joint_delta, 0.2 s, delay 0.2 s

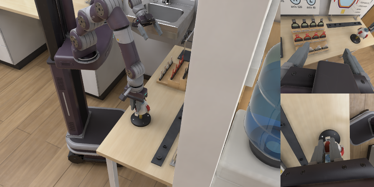R joints 39 33 8 116 -1 24 -108, 336 -416 132, 0 0 -100, -93 36 0, 17. L joints 3 -3 40 131 -61 -51 19, 383 51 243, 53 -65 -54, -73 -68 11, 94. Torso joints 696. Base. Camera 455 -1317 1062, -8 73 -68, 99 10 -1

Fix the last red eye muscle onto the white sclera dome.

R501505503499500493499493 B500500500
